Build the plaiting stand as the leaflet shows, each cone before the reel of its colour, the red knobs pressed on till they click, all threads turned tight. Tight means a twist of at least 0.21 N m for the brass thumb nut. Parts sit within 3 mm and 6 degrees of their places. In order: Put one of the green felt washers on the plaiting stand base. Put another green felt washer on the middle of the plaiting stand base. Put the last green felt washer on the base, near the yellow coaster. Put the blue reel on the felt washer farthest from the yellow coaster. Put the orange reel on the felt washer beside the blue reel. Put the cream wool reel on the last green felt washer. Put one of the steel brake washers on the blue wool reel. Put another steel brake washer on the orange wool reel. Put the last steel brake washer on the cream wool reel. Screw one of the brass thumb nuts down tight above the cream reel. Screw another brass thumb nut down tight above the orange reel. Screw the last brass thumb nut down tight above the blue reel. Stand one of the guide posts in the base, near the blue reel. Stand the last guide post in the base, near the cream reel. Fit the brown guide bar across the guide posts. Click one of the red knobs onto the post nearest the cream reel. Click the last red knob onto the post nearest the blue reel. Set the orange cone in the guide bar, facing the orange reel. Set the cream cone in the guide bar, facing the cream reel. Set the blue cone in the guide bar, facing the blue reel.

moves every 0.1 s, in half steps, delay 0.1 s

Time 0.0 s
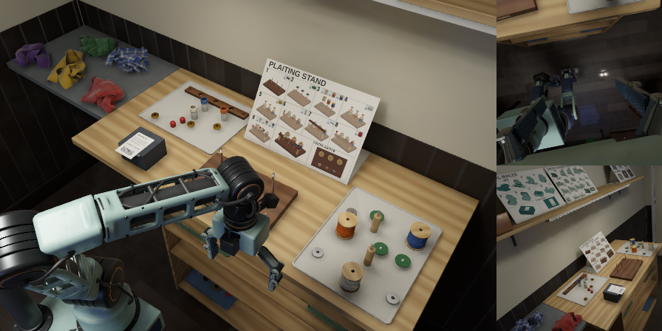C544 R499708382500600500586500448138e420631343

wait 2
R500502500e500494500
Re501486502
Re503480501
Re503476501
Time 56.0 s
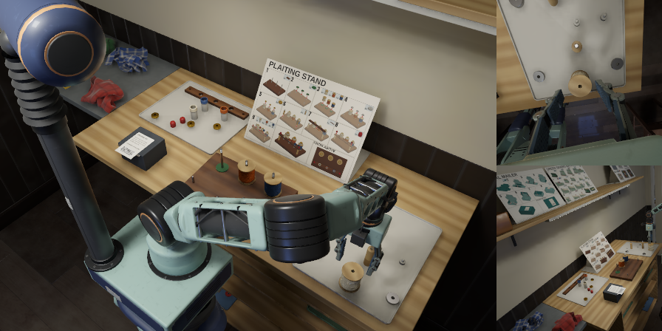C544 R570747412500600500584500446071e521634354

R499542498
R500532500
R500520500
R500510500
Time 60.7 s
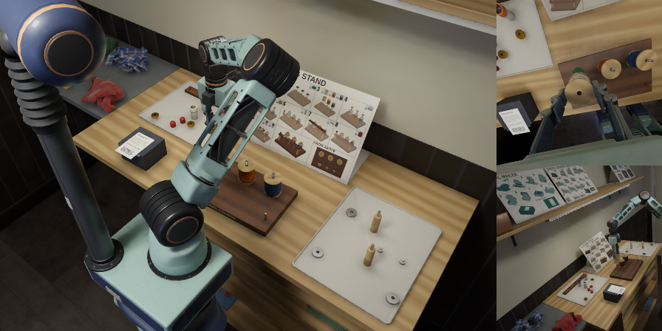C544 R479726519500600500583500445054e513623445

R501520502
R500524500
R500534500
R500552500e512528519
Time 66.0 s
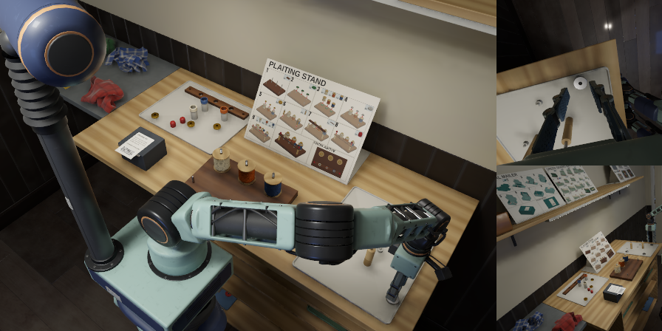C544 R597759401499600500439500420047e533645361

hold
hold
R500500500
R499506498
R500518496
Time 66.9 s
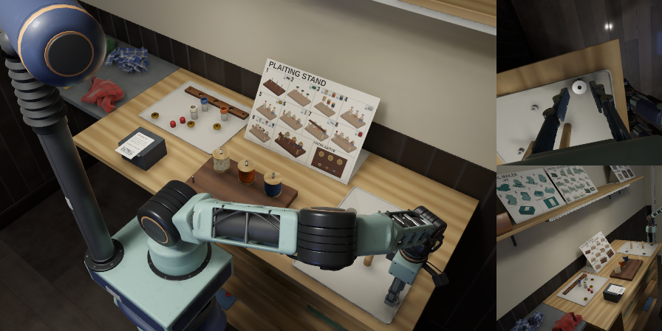C544 R597765400500600500440500420047e534649360

R500512500
hold
hold
hold
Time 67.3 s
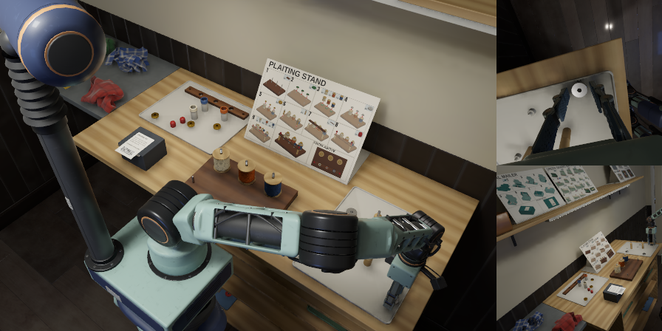C544 R597767400500600500440500420047e535650360

R500500500500500500482
hold
hold
hold
hold
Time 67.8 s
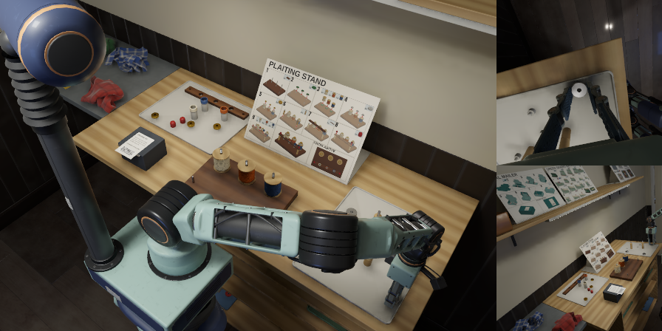C544 R597767400500600500440500420033e535650360

hold
R500490500500500500494
R500472500
R501442502
R499414503
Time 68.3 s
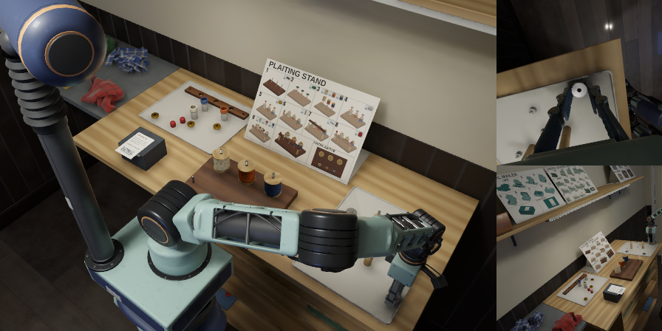C544 R597763400500600500440500420033e533646360

R485406515500498500500
R464414539501490502500
R446434566501484502500
R429460584499480503500
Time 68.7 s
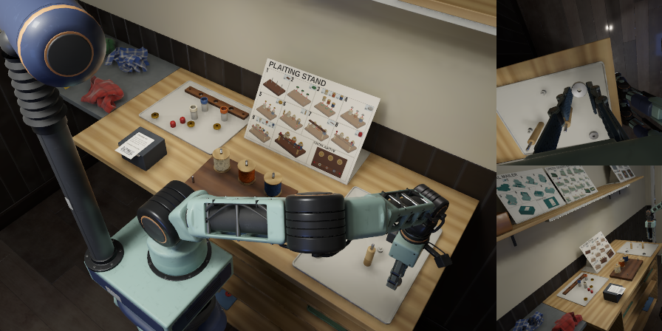C544 R594746404501600500442501419032e528637361

R422482594498478501500
R419488597500478500500
R419490595501478502500
R419488595501478502500
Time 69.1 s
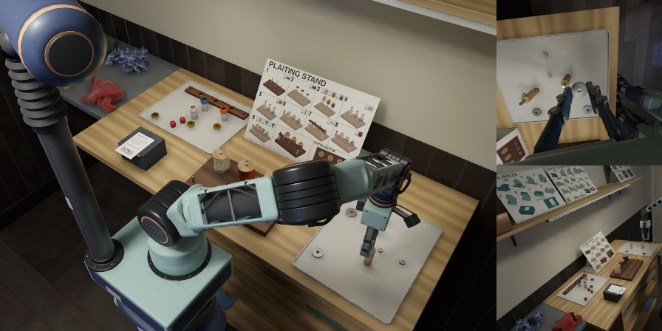C544 R577740424501600499456500410032e524627368

R419490597501478502500
R418488598501478502500
R420488594501478502500
R420488594503478501500
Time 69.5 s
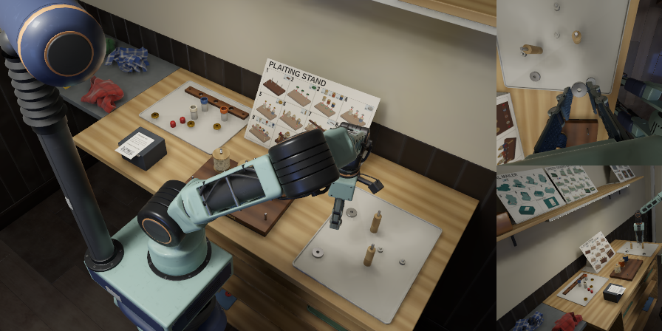C544 R557737447501600499473499404032e524621382

R419490595503478501500
R419488595501478502500
R419488597501476502500
R422488594501478502500
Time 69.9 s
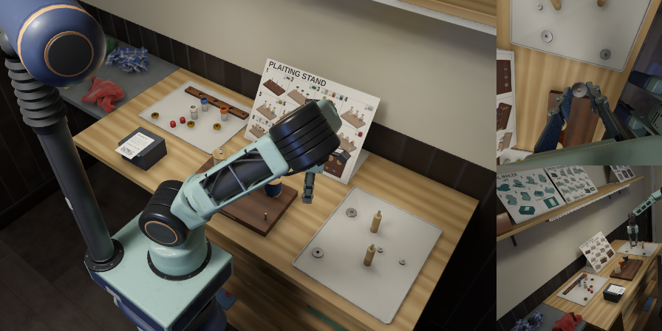C544 R542735466500600500488500401032e525620392

R427492585500480500500
R437496577502482499500
R451502560503486501500
R465512541501490502500
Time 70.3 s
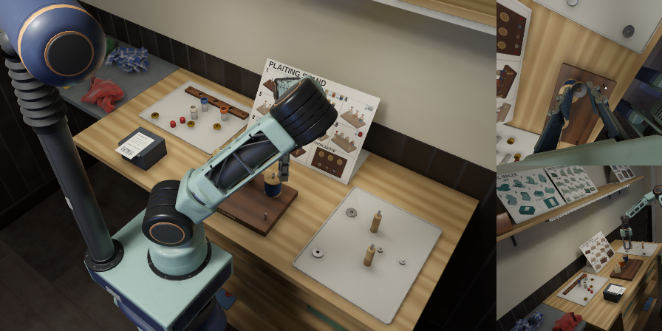C544 R526733484501600499503499400032e526621408

R480518524
R493516509
R498512501
hold
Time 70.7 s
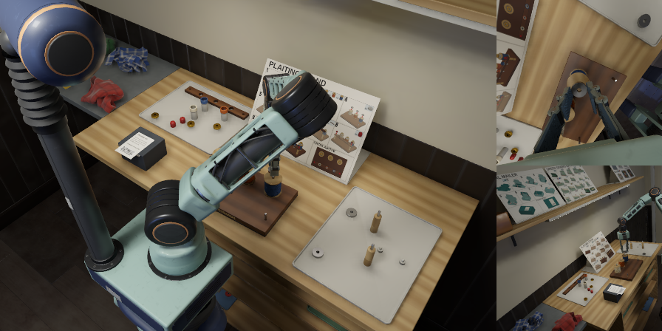C544 R521736491500600499508499400032e528623415

hold
hold
R502504504
R502510506
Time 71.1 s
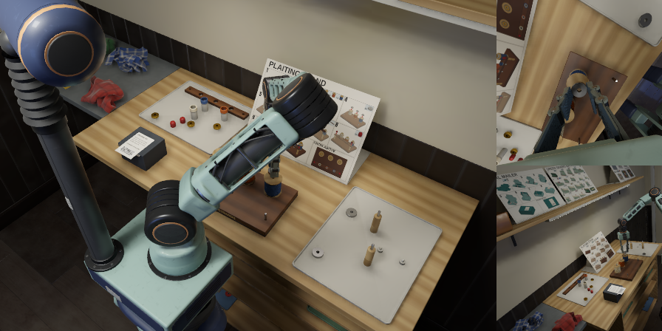C544 R521737490500600500508500400032e528624415

R500514504
R499514503
R498518501502498499500
R500520500e510514502
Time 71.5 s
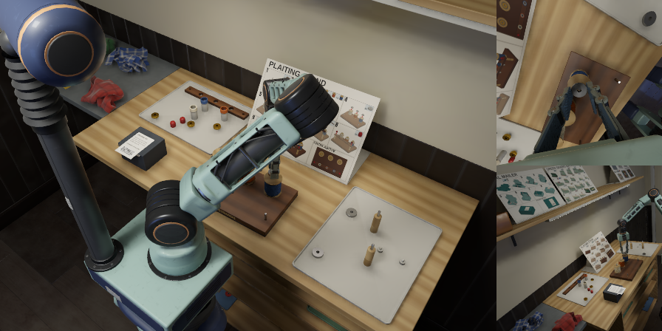C544 R521740491500600500508500400032e529625417

R500518500500500500500
R500514500
R500508500
hold
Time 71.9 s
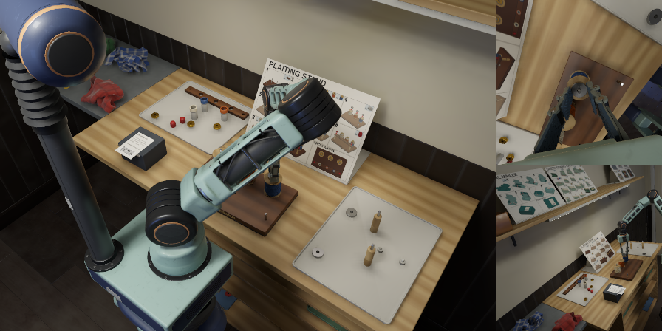C544 R521744491500600500508500400032e530628417

hold
hold
R500500500500500500512
hold
hold
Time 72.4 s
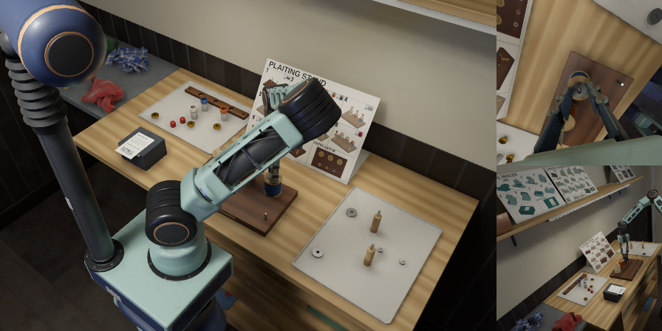C544 R521744491500600500508500400042e530628418

hold
R504490498
R508470499
R531460491500502500500
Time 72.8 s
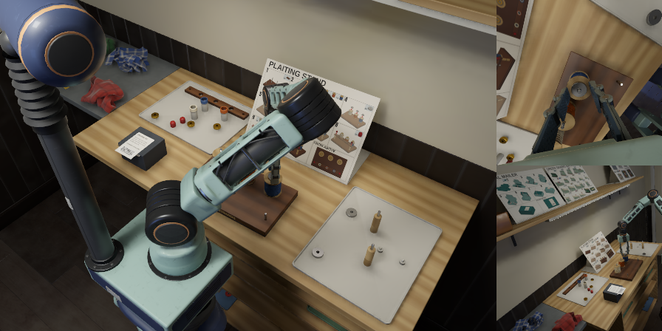C544 R521743491500600500508500400045e530627417

R566464481500506500500
R599478471500510500503
R619494467500510500500
R624506465500510500500
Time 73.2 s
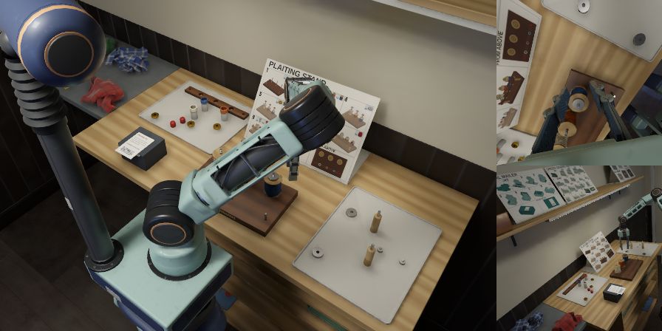C544 R537736486500600500503500400048e531626409

R630508464500512500500
R624508465500512500500
R620508467499510498500
R605512471499508498500
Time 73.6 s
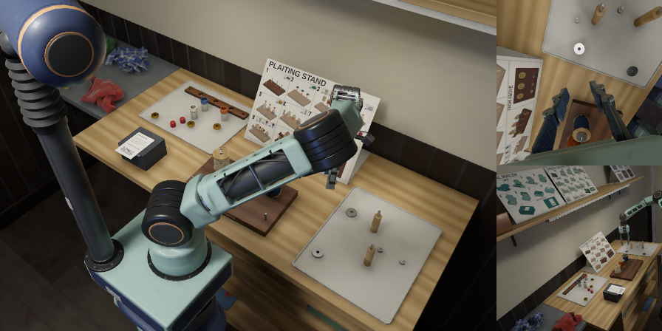C544 R568738478499600500494500400048e538636402

R586516477499508498500
R558522484498506496500
R529526492
R508522499
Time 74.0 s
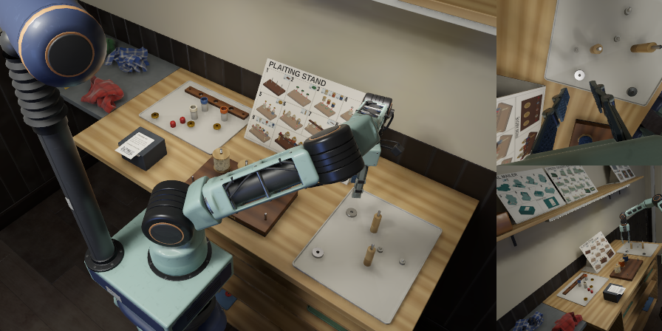C544 R581741474499600500490500401048e541641402

hold
hold
R500500500
hold
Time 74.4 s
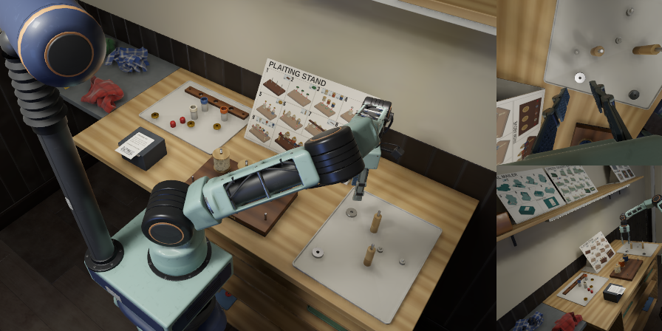C544 R582743474500600500490500401048e542643402

R500510500
R498530496
R498554496
R501574497
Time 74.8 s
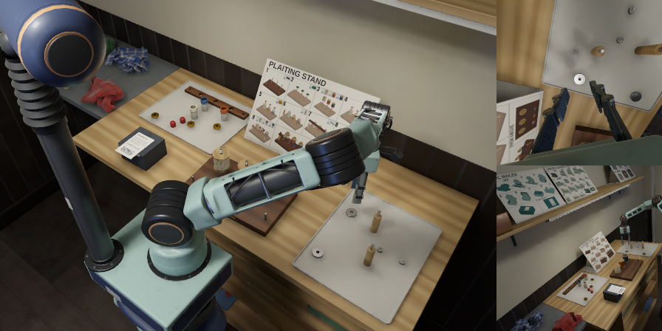C544 R582748473500600500490500401048e542644402

R500576500
R500568500
R498552501
R500538500
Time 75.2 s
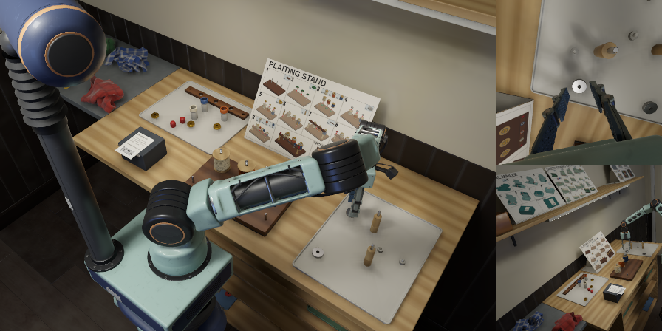C544 R582764473500600499490499401048e546652404

R500520500
hold
hold
hold
R500500500501500502480
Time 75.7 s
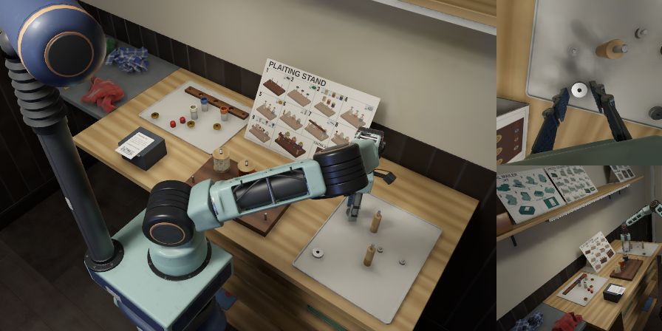C544 R582767473500600500490500401048e547655405

hold
hold
hold
hold
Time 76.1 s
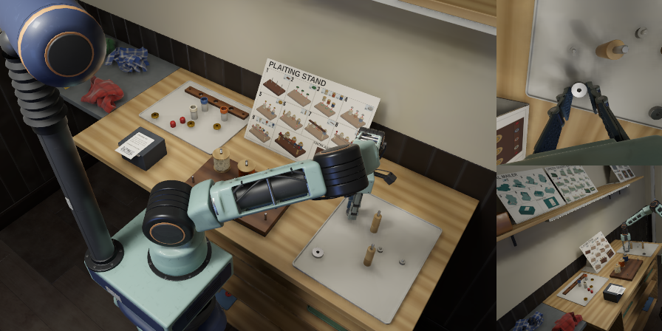C544 R582767473500600500490500401033e547655405

hold
R500488500500500500494
R498468501
R483446505
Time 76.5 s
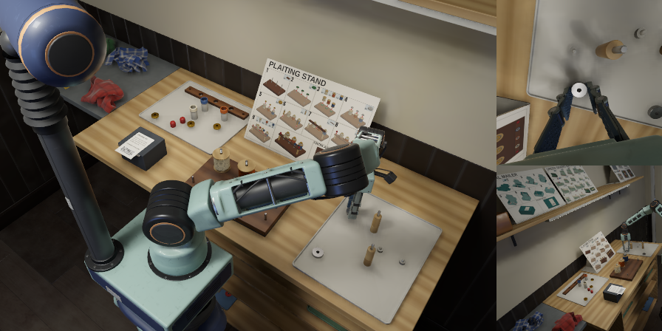C544 R582766473500600500490500401032e547655405

R459428515500498500500
R429426528500496500500
R402438539500494500500
R388452543498492501500
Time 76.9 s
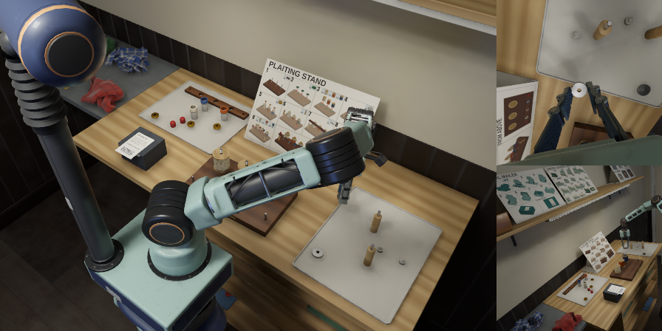C544 R571751478500600501492501400032e543644404

R382458545498492501500
R382460545499492503500
R382460543499492503500
R382460543501492502500
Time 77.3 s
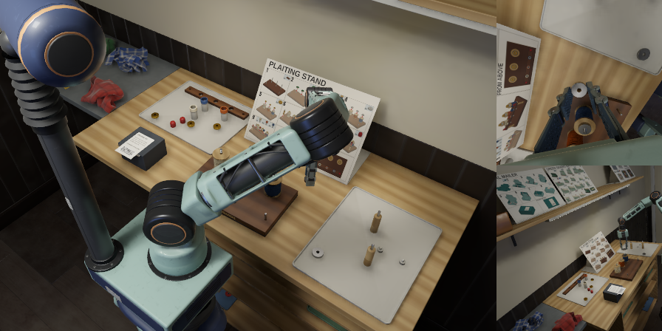C544 R545742487501600500498500400032e536633409

R382458545501492502500
R384460545499492503500
R386460544499492503500
R392470543501492502500
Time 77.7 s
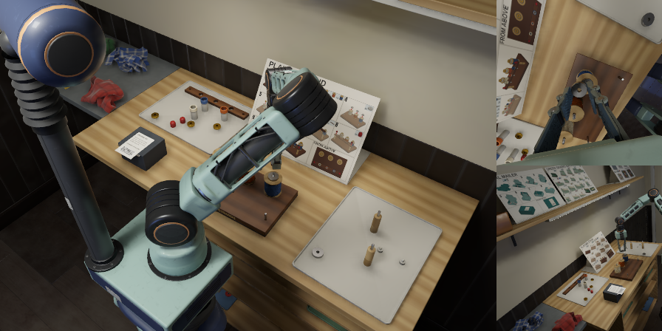C544 R516732498500600500504500400032e526623420

R404488536500494500500
R430510525501496502500
R461530514501498502500
R485536506
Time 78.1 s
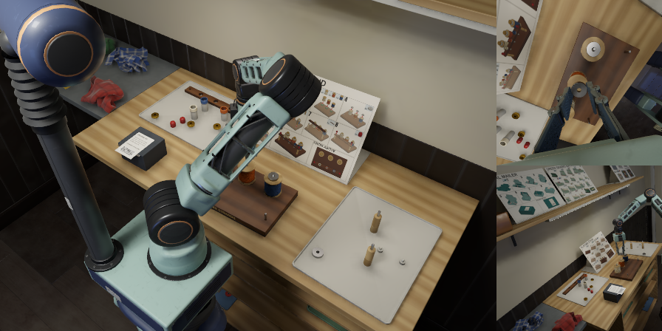C544 R501733504500600500508500400032e522623430

R497528503
R498516501
hold
R502500499
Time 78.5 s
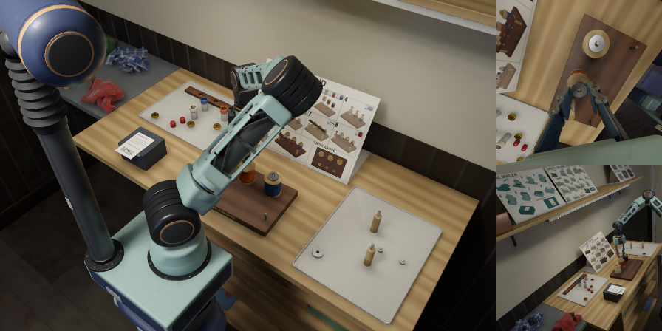C544 R500737505500600500508500400032e523625431

hold
hold
R501506502
R500512504
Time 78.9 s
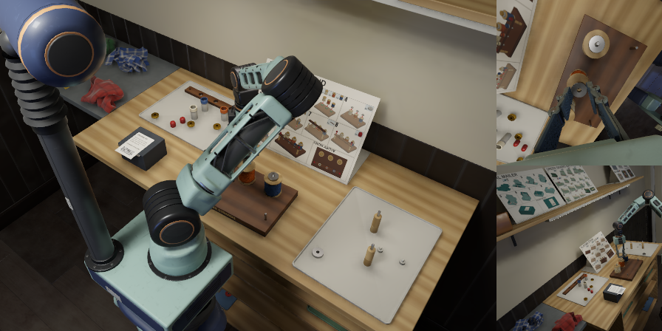C544 R500737505500600500508500400032e523625431

R500514504
R499514503
R498516501
R500520500
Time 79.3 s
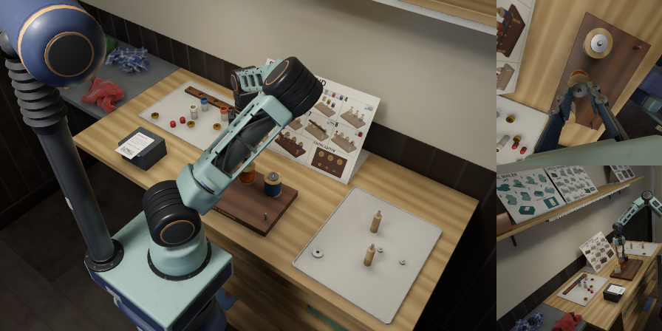C544 R500741505500600500508500400032e524626433

R500520500
R499516498
R499508498
R500502500
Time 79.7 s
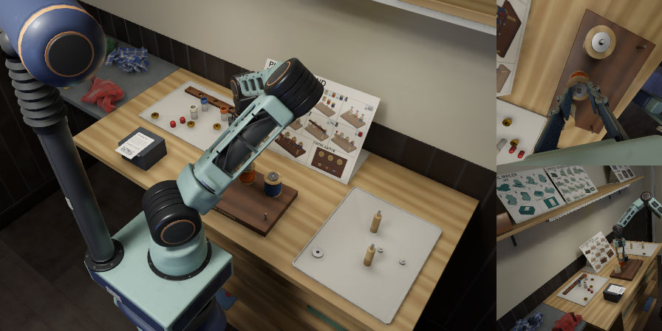C544 R500745505500600500508500400032e524628435

hold
hold
R500500500500498500512
hold
R500500500500500500500
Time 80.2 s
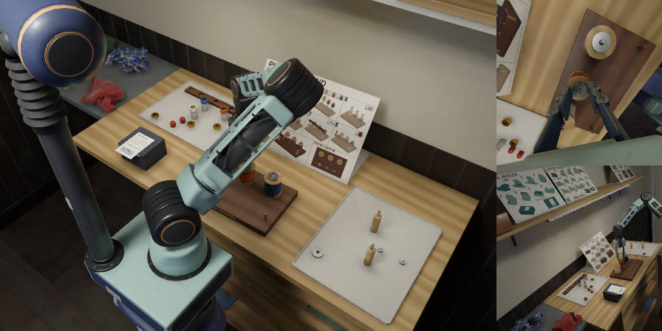C544 R500745505500600500509500400044e524628435

hold
R500496500
R500480500
R502460499
